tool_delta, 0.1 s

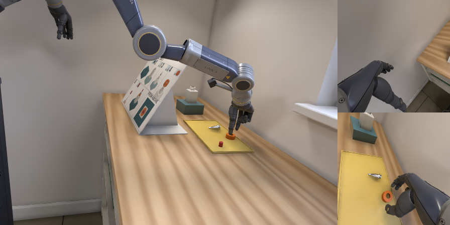R 279 298 832, 0 100 0, 47 0 88, 52, tips 15 13 124, 24 80 126, 6 80 125, -10 40 66, -22 39 60. L -463 53 1115, 0 100 0, -1 0 -100, 96, tips 15 12 123, 21 -106 124, 4 -106 125, -13 -107 122, -28 -104 102. Base. Camera 1184, 4 30 95, 99 -12 0

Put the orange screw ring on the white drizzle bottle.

R500500503500500500499t500500500i500499499m500500500l500500500 L500500500 B500500500
